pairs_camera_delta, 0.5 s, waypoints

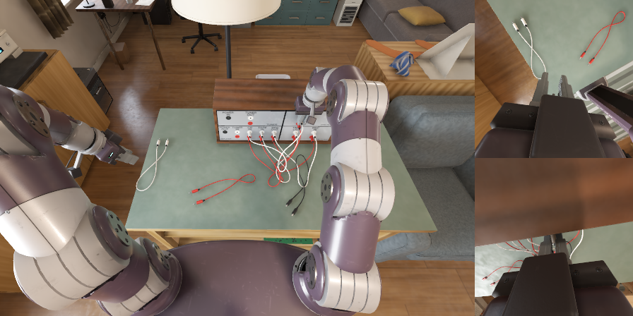R 256 -148 845, 0 40 92, 100 1 0, 10. L -337 -4 668, 25 28 93, 76 54 -36, 24. Base. Head 0 55. Camera 787, 0 -56 -83

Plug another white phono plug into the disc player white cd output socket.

R: position x=+0 y=-10 z=+6 rotation rx=+0.8 ry=+0.0 rz=+0.0 grip=-10 | L: position x=+0 y=-1 z=+1 rotation rx=-0.1 ry=+0.1 rz=+0.0 | base forward=+0 left=+0 turn_left=+0.0
